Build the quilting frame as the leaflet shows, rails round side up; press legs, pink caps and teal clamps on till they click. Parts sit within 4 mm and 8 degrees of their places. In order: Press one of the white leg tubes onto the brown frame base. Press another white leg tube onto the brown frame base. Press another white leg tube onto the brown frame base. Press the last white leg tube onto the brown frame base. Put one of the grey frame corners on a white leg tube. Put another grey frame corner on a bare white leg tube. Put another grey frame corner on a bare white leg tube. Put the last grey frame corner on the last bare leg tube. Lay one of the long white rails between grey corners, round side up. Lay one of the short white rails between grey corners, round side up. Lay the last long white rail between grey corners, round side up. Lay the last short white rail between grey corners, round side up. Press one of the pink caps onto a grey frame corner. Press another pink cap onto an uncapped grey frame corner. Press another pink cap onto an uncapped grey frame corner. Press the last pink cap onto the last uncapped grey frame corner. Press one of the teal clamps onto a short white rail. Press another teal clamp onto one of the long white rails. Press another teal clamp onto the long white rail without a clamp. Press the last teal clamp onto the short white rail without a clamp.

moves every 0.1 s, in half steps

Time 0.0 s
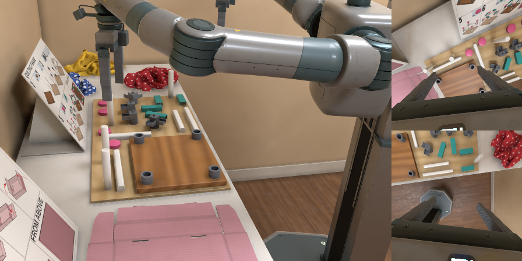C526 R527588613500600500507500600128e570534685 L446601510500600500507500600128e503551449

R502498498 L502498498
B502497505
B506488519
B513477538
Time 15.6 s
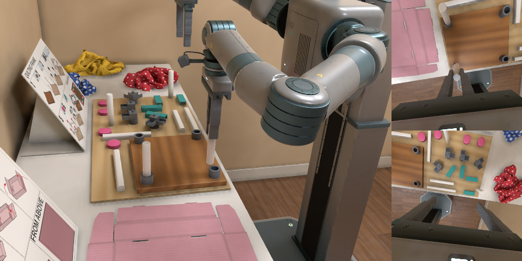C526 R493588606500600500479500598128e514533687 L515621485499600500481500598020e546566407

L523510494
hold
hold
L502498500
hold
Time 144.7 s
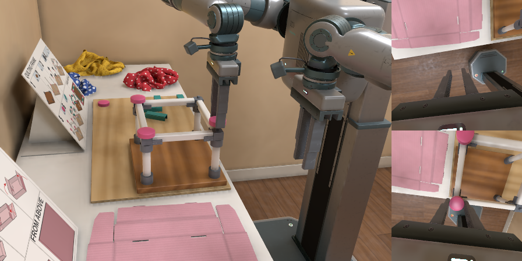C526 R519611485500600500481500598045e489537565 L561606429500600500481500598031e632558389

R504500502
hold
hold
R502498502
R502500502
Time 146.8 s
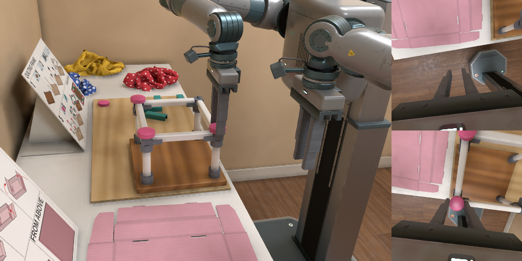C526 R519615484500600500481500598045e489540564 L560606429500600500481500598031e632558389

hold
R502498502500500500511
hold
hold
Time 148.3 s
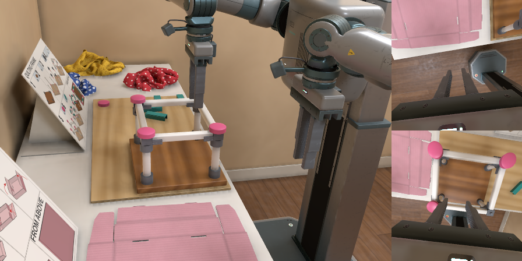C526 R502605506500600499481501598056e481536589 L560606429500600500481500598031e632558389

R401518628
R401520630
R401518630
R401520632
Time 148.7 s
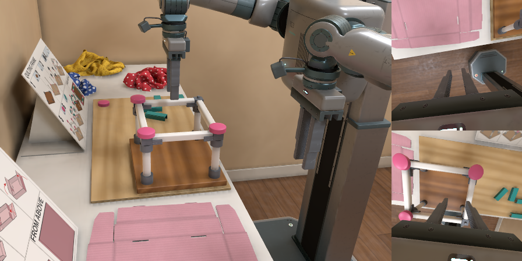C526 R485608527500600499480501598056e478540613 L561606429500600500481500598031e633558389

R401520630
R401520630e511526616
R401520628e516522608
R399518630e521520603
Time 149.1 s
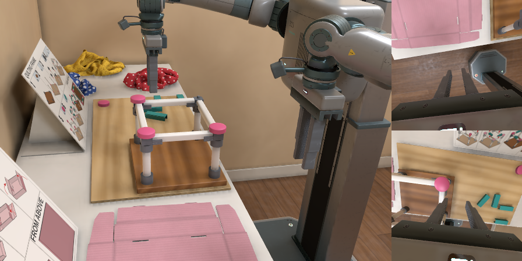C526 R468612549500600500481500598056e480544633 L560606429500600500481500598031e633558389

R401518630e524520595
R401520630
R401520630
R401520630
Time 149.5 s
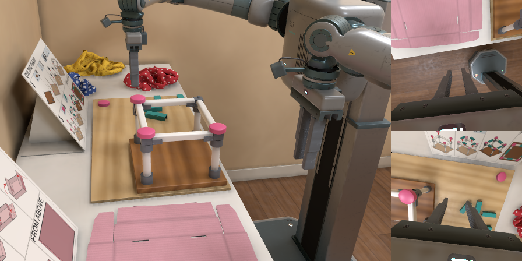C526 R451616570500600500481500598056e484548649 L561606429500600500481500598031e633558389

R401518630
R399520630500502502500
R399522628e516514536
R401530626
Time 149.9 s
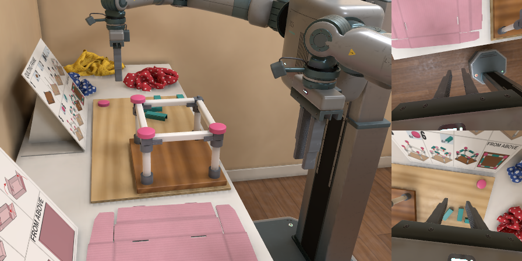C526 R434619592501600499481501598056e488552658 L561606429500600500481500598031e633558389

R408550619
R418574608
R434598585
R453610561
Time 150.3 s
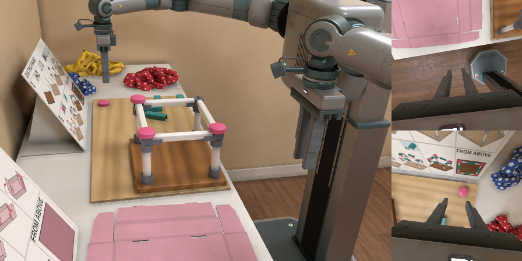C526 R420628608501600499481501598056e488558660 L561606429500600500481500598031e633558389

R472608535
R486594517
R495568506
R500544502
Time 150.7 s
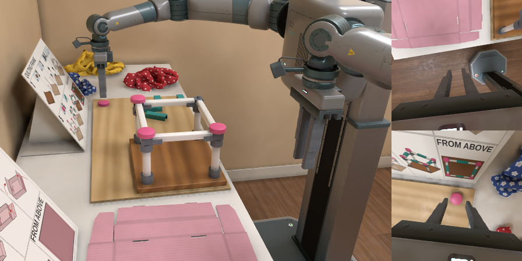C526 R415646615501600499481501598056e488566659 L560606429500600500481500598031e633558389

R502522498
hold
hold
hold
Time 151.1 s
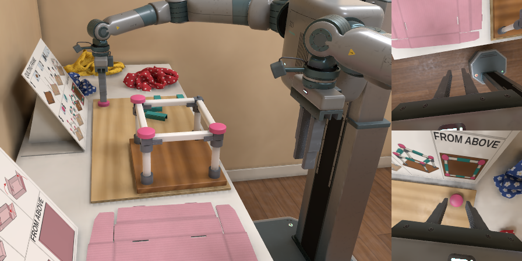C526 R415650615500600500481500598056e488567658 L561606429500600500481500598031e633558389

hold
R502498502
hold
R502504502
R500514500
R500524498
R500528498
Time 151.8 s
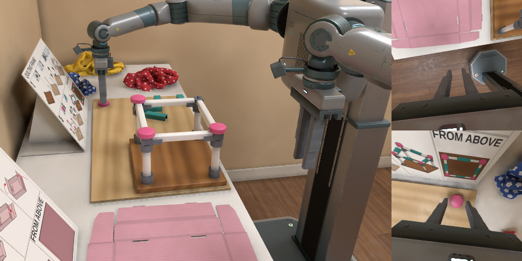C526 R415652615500600499481500598056e487569658 L561606429500600500481500598031e633558389

R500524500
R502516502502500500500
R502508502
R502504502
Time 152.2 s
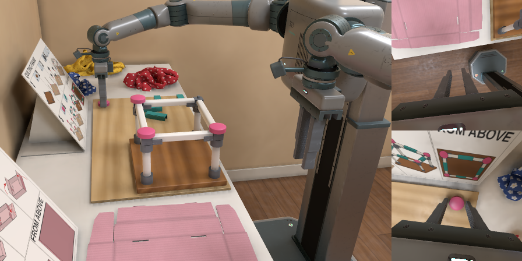C526 R415655614500600500481500598056e487570657 L560606429500600500481500598031e633558389

hold
hold
R502498502500500500460
R502498500500500500460
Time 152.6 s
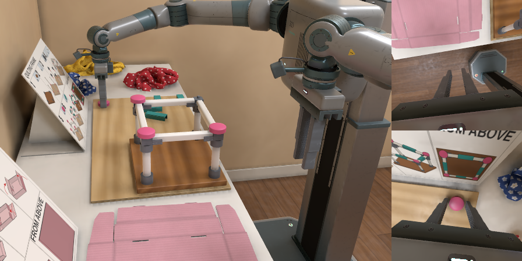C526 R415656615500600500481500598054e487571657 L561606429500600500481500598031e633558389

R502498500500500500460
R502498500498500500490
R502498502498500500490
R502498502500500500490
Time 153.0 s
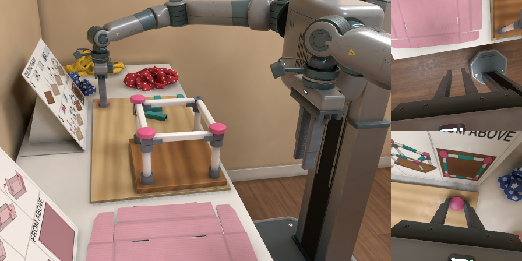C526 R415656614500600500481500598045e487571657 L560606429500600500481500598031e633558389

hold
hold
hold
hold
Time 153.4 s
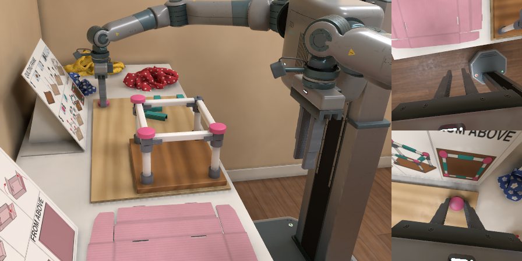C526 R415656614500600500481500598045e487571657 L561606429500600500481500598031e633558389

R508474497
R519452488
R546430465
R577424442e511456525 Le492500499
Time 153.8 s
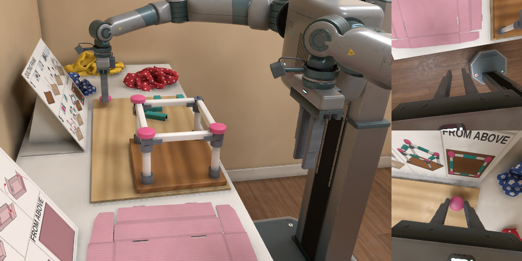C526 R419648611499600501481499598045e488567659 L560606429500600500481500598031e633558389

R599428421e509454523
R612434414
R617442410
R617444410
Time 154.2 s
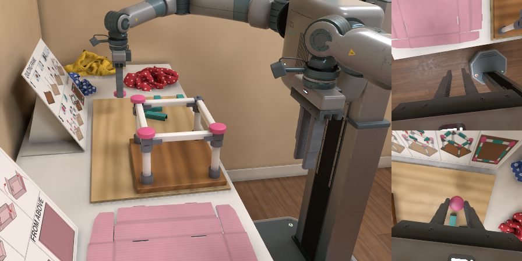C526 R434639598499600501481499598045e490560663 L561606429500600500481500598031e633558389

R619446411
R619446409
R619446409
R617446408
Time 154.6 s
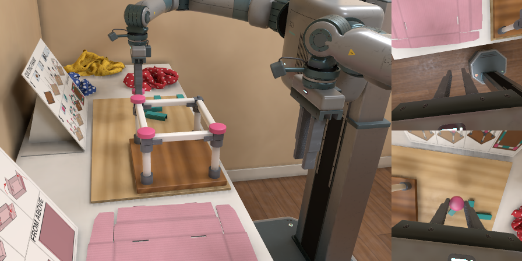C526 R456629581499600501481499598045e489556661 L561606429500600500481500598031e633558389

R617444408e477466449
R617444408e476462443
R619446409e475456433
R619446409
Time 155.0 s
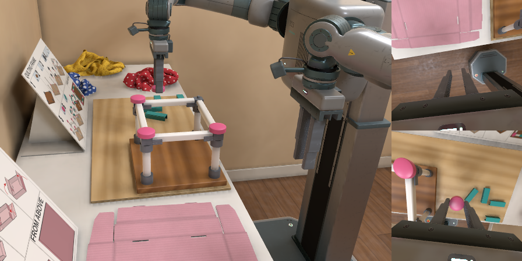C526 R475620566499600501481499598045e485549652 L561606429500600500481500598031e633558389

R619446409
R617448408
R612454414
R606462419
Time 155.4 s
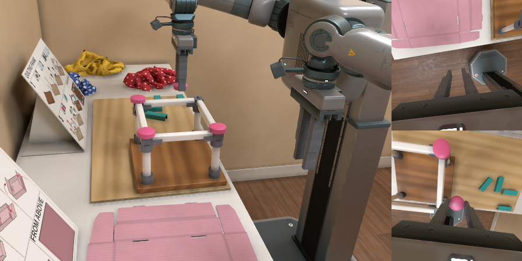C526 R494611551499600501481499598045e481542636 L561606429500600500481500598031e633558389

R590476432
R574490446e493478423
R548504465
R528512481
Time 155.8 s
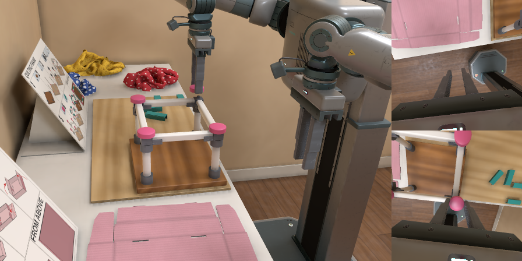C526 R506610541500600501481499598045e479538622 L561606429500600500481500598031e633558389

R515510492
R506506499
hold
hold
hold
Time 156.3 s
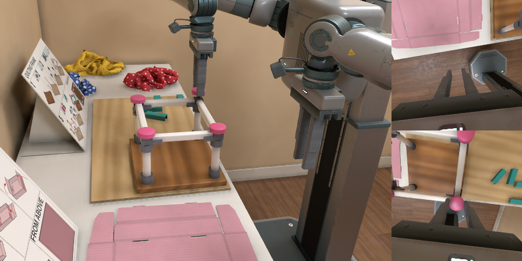C526 R507611541500600501481500598045e479539621 L561606429500600500481500598031e633558389

hold
R502504502
R502508502
R502512502
R502512502
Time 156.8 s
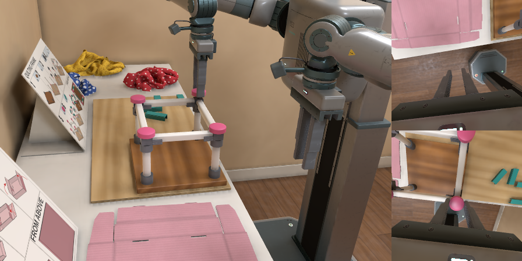C526 R507612541500600501481499598045e479539620 L561606429500600500481500598031e633558389

R502512502
R502512502
R502514502
R502514502
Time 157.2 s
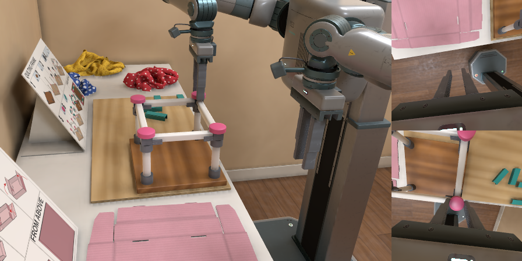C526 R507615541500600501481499598045e478541620 L561606429500600500481500598031e633558389

R502514502
R502516502
R502520502
R500500502
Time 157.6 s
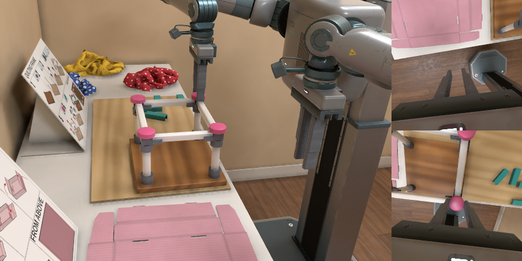C526 R507615540500600500481500598045e478542620 L561606429500600500481500598031e633558389

hold
R500498502
R502498502
hold
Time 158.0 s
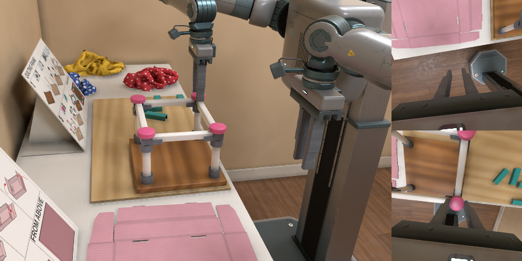C526 R507615540500600501481499598045e478542620 L560606429500600500481500598031e633558389

hold
R502498502498500500510
hold
hold
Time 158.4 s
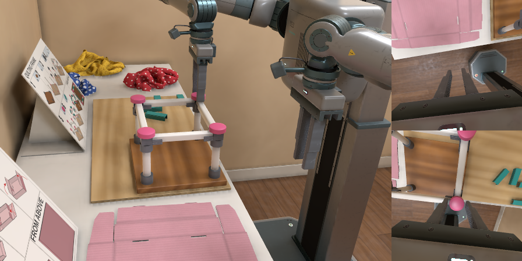C526 R507615540500600500481500598055e478542620 L561606429500600500481500598031e633558389

hold
hold
hold
R502472504
R497446512
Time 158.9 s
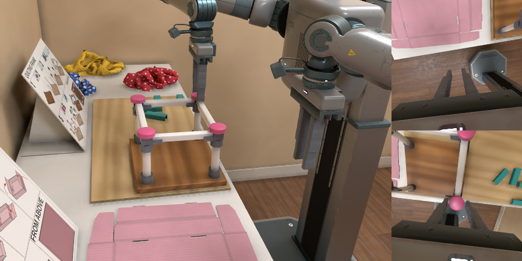C526 R507613541501600500481500598055e478542621 L560606429500600500481500598031e633558389

R475432542
R451446579500498500482
R432490607e522512625
R420536622e526542632
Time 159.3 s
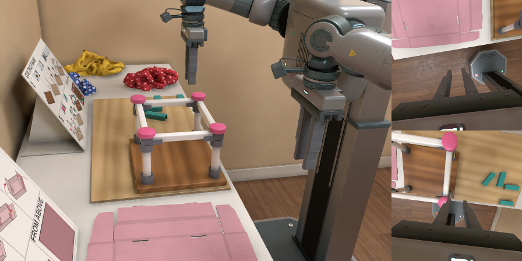C526 R498607553501600500480501598037e481538634 L561606429500600500481500598031e633558389

R420572622e530558632
R420586620
R422590618
R422590618502498502500
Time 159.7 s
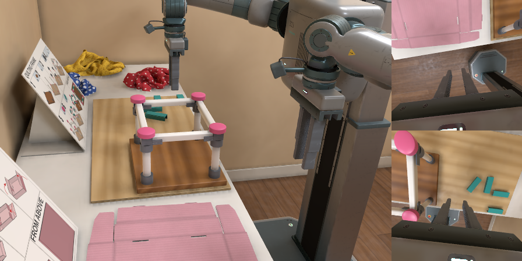C526 R485621573501600499480501598037e487549656 L561606429500600500481500598031e633558389

R422592620
R422592618
R427588613500500502500e548546576
R434584603e545538563
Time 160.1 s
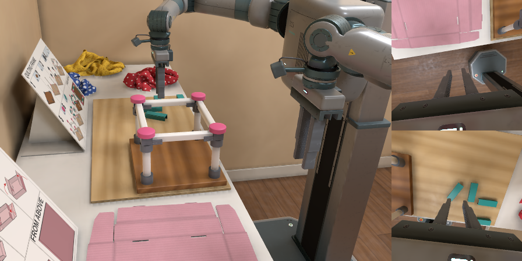C526 R472637592501600499479501598037e495559672 L560606429500600500481500598031e633558389

R444572586e533528544
R456562568
R471546545
R483534526
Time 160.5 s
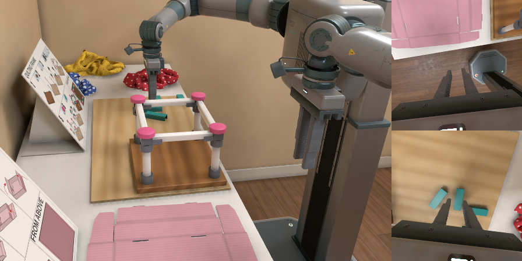C526 R464647603501600499480501598037e500564678 L560606429500600500481500598031e633558389

R492518513
hold
hold
R502498500
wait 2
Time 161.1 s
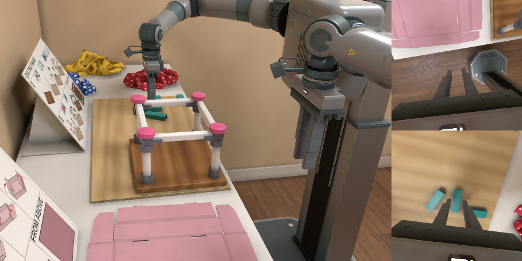C526 R464649604500600500480500598037e501565679 L560606429500600500481500598031e633558389

hold
hold
R502498500
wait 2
R502510500
R502524500500498502500
R502532500
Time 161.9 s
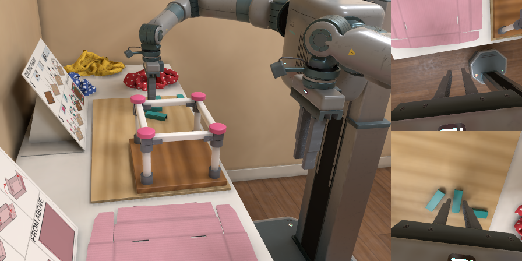C526 R464650604500600500479500598037e501566679 L561606429500600500481500598031e633558389

R502532502
R502524500500500500500
R502516500
R500508500
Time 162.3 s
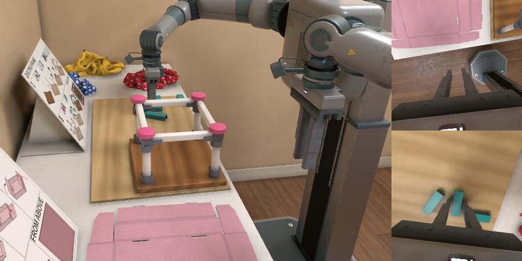C526 R464655604500600500479500598037e500568678 L560606429500600500481500598031e633558389

hold
hold
R502498502500500500463
hold
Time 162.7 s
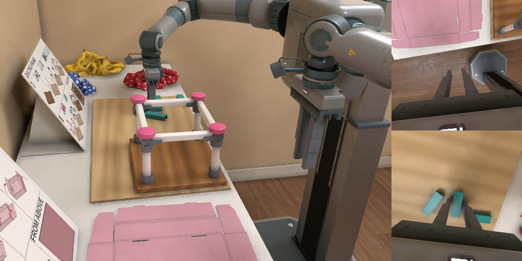C526 R464655604500600500479500598035e500568678 L561606429500600500481500598031e633558389

hold
hold
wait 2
R505476494
R508450485
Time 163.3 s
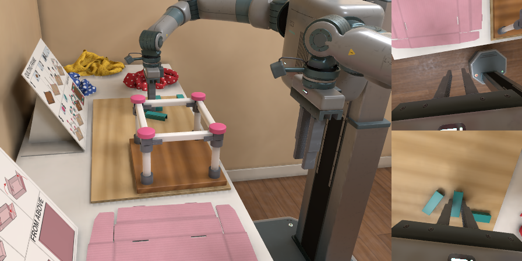C526 R464654603500600500479500598026e500568678 L560606429500600500481500598031e633558389

R515422453
R525410422
R534408397e449456430 Le496500502
R535410385e443450413
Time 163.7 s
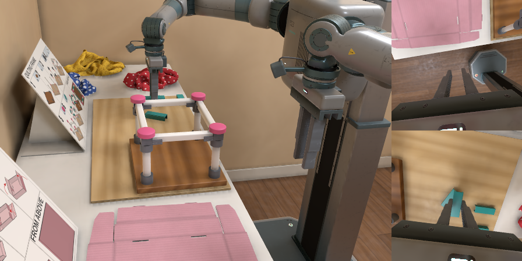C526 R467639590499600500479500598026e496562672 L561606429500600500481500598031e633558389

R538414379
R538416377
R540418378
R540418378
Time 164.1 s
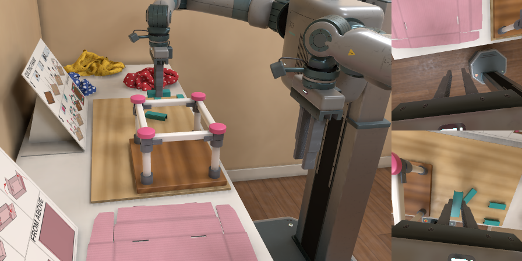C526 R474625569500600500479500598026e487554656 L560606429500600500481500598031e633558389

R540420378
R538422377e467448382
R537430381
R535442389
